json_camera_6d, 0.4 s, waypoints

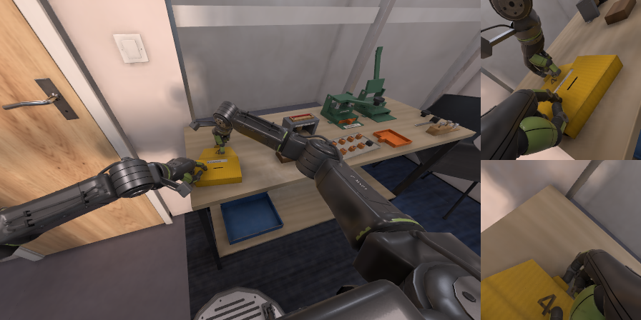R -89 -46 696, 2 78 62, -33 -59 74, 22, tips 17 21 106, 17 72 108, 6 43 74, -10 40 66, -21 39 60. L -157 76 534, 6 60 80, -33 77 -55, 0, tips 33 -78 94, 29 -110 121, 6 -40 64, -10 -38 58, -22 -37 55. Base. Camera 1243, 0 -73 -68
{"right": {"position": [-0.089, -0.046, 0.696], "rotation": [-0.945, 0.216, -0.245, -0.326, -0.586, 0.742], "gripper": 0.022, "thumb": [0.017, 0.021, 0.106], "index": [0.017, 0.072, 0.108], "middle": [0.006, 0.043, 0.074], "ring": [-0.010, 0.040, 0.066], "little": [-0.021, 0.039, 0.060]}, "left": {"position": [-0.157, 0.076, 0.534], "rotation": [0.943, 0.228, -0.243, -0.327, 0.770, -0.548], "gripper": 0.000, "thumb": [0.033, -0.078, 0.094], "index": [0.029, -0.110, 0.121], "middle": [0.006, -0.040, 0.064], "ring": [-0.010, -0.038, 0.058], "little": [-0.022, -0.037, 0.055]}, "base": [0.000, 0.000, 0.000]}

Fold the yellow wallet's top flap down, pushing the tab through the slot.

{"right": {"position": [-0.088, -0.042, 0.687], "rotation": [-0.945, 0.216, -0.245, -0.326, -0.586, 0.742], "gripper": 0.021, "thumb": [0.017, 0.021, 0.106], "index": [0.017, 0.072, 0.107], "middle": [0.006, 0.044, 0.074], "ring": [-0.010, 0.040, 0.066], "little": [-0.021, 0.039, 0.060]}, "left": {"position": [-0.158, 0.079, 0.538], "rotation": [0.945, 0.227, -0.237, -0.324, 0.759, -0.564], "gripper": 0.001, "thumb": [0.033, -0.078, 0.094], "index": [0.028, -0.108, 0.122], "middle": [0.006, -0.040, 0.064], "ring": [-0.010, -0.038, 0.058], "little": [-0.022, -0.037, 0.055]}, "base": [0.000, 0.000, 0.000]}
